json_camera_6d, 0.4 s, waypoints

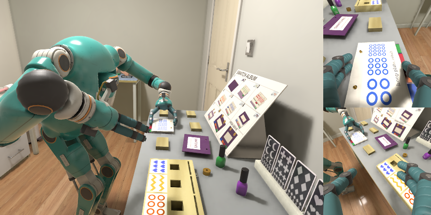R -87 55 506, 45 34 83, 82 21 -53, 83, tips 0 -51 145, 12 49 147, -12 49 147. L 7 72 953, -5 79 -61, -99 1 10, 101, tips 0 60 145, 12 -58 147, -12 -59 146. Base. Camera 388, 3 -95 -31
{"right": {"position": [-0.087, 0.055, 0.506], "rotation": [0.355, -0.916, 0.188, 0.820, 0.209, -0.533], "gripper": 0.083, "thumb": [0.000, -0.051, 0.145], "index": [0.012, 0.049, 0.147], "middle": [-0.012, 0.049, 0.147]}, "left": {"position": [0.007, 0.072, 0.953], "rotation": [-0.088, -0.608, -0.789, -0.995, 0.014, 0.100], "gripper": 0.101, "thumb": [0.000, 0.060, 0.145], "index": [0.012, -0.058, 0.147], "middle": [-0.012, -0.059, 0.146]}, "base": [0.000, 0.000, 0.000]}

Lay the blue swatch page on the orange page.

{"right": {"position": [-0.086, 0.055, 0.506], "rotation": [0.361, -0.914, 0.185, 0.817, 0.214, -0.536], "gripper": 0.083, "thumb": [0.000, -0.051, 0.146], "index": [0.012, 0.049, 0.147], "middle": [-0.012, 0.049, 0.147]}, "left": {"position": [0.007, 0.073, 0.953], "rotation": [-0.086, -0.607, -0.790, -0.995, 0.017, 0.095], "gripper": 0.105, "thumb": [0.000, 0.063, 0.145], "index": [0.012, -0.061, 0.147], "middle": [-0.012, -0.061, 0.146]}, "base": [0.000, 0.000, 0.000]}
